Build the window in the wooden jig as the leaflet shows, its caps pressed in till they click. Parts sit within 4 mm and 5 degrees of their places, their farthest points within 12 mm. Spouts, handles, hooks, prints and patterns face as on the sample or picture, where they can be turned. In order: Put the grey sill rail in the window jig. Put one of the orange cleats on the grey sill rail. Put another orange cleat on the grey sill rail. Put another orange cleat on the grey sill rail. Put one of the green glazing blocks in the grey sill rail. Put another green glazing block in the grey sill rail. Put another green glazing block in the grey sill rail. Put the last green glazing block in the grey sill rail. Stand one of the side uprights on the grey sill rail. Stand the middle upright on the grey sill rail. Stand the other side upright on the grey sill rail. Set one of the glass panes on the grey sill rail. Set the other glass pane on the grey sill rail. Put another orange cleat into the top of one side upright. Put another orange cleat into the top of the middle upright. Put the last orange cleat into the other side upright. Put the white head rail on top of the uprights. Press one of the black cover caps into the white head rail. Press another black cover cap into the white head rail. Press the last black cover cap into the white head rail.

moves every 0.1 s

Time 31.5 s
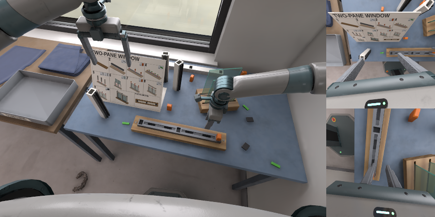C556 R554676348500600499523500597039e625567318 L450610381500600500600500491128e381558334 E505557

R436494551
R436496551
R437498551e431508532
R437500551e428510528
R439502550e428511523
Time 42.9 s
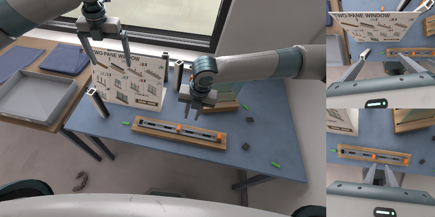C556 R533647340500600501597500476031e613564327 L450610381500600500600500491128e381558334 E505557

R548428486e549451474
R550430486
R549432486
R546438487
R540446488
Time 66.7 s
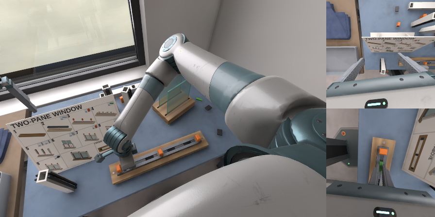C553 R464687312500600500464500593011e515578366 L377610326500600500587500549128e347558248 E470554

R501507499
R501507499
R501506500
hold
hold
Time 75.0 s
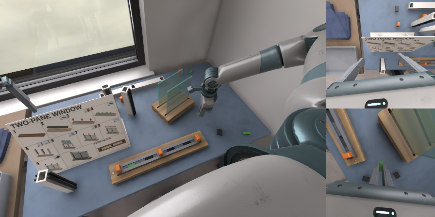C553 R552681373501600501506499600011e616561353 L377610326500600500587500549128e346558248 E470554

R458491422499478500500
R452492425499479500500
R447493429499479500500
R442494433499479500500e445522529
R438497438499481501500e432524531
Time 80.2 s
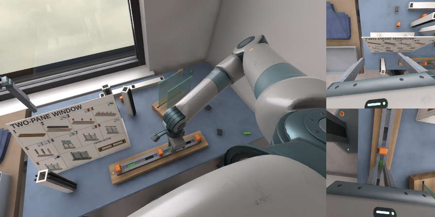C553 R513686331500600500464500593021e578580368 L377610326500600500587500549128e346558248 E470554

R542475509500503500500
R558479513500504500500
R572485517500506500500
R580491519500508500518e591473457
R585497520500509500500e590475447
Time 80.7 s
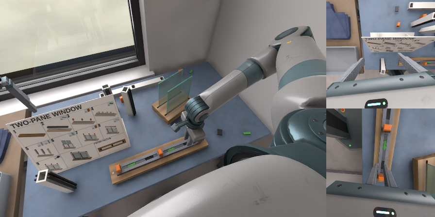C553 R534678336500600500470500595023e604569360 L377610326500600500587500549128e346558248 E470554

R586501520500509500500
R586504520500509500500
R586505520500509500500
R586505520501509499500
R586505520501509499500
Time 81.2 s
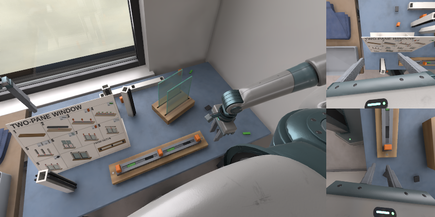C553 R568680344499600499482500598039e633559336 L377610326500600500587500549128e346558248 E470554

R586506520501509499500
R585507520500509500500
R585509520500508500500e522487460
R582511520501507500500
R572515518501506499500
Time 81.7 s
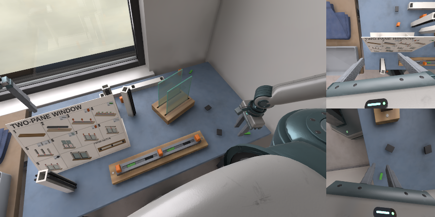C553 R601684352499600499493501600039e646552318 L377610326500600500587500549128e346558249 E470554

R559518514
R540520509
R522519505
R509515502
R503511500
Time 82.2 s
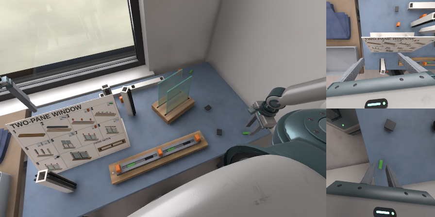C553 R617691356500600500496500600039e645552318 L377610326500600500587500549128e346558248 E470554

R501506499
R500503498
hold
hold
hold
hold
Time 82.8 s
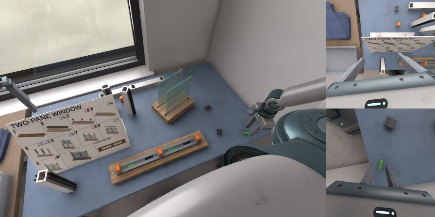C553 R617693356500600500496500600039e644553320 L377610326500600500587500549128e346558248 E470554

hold
hold
R499498498
hold
hold
R499499499
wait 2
R500505500
R501512500500501501500
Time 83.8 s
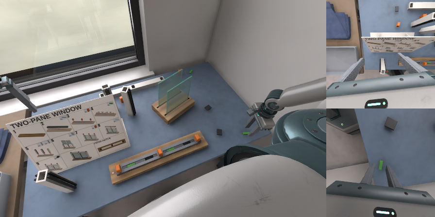C553 R617694356500600500496500600039e644553320 L377610326500600500587500549128e346558249 E470554

R501517500
R501517500
R500512499
hold
hold
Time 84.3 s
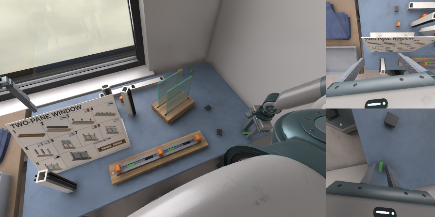C553 R617699356499600500497500600039e641556325 L377610326500600500587500549128e346558248 E470554

R499500499500500499461
hold
hold
hold
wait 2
R499492499
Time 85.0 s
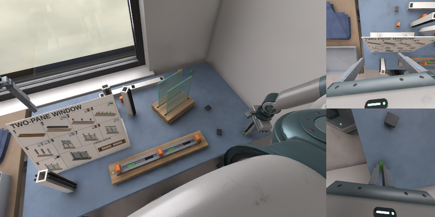C553 R617699356500600500497500600011e641556326 L377610326500600500587500549128e346558249 E470554

R497485498
R485476496501499500500
R471471492
R451469488500496500500
R436469485500493500500
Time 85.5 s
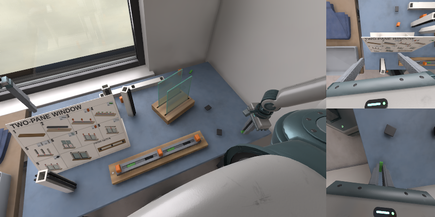C553 R610691355500600500496500600011e644553321 L377610326500600500587500549128e346558249 E470554

R426471483500491500500
R421474482500490500500
R420476481500489500500
R419477481500489500500
R419479481500489501500
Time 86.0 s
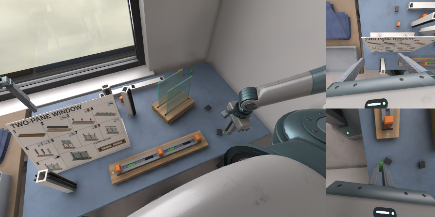C553 R580681349501600500483500598011e639556329 L377610326500600500587500549128e346558249 E470554

R418480481500489501500
R417483481500489501500
R418487480500489500500
R423493482500490500500
R431500483500492500500
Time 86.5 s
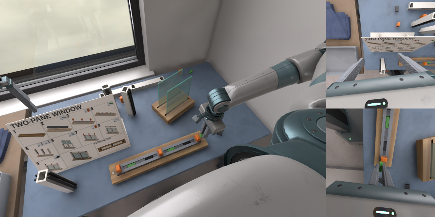C553 R548676342501600500468500595011e621566348 L377610326500600500587500549128e346558249 E470554

R446510486
R460519489500497501500
R476523493
R488522496
R496517498500500500500
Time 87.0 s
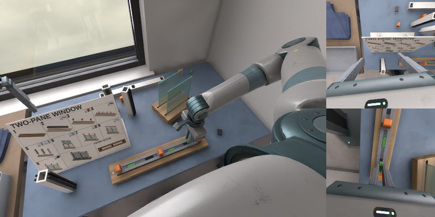C553 R532682338500600500464500593011e606576357 L377610326500600500587500549128e346558248 E470554

R499511499
R500506499
R500503499
hold
hold
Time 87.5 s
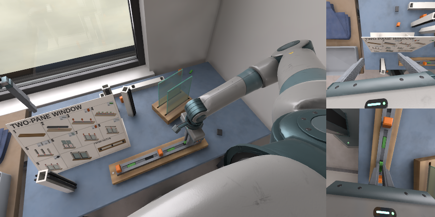C553 R532685338500600500464500593011e604578357 L377610326500600500587500549128e346558248 E470554

hold
hold
hold
R501500499
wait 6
R501501499
R501502499
R501504499
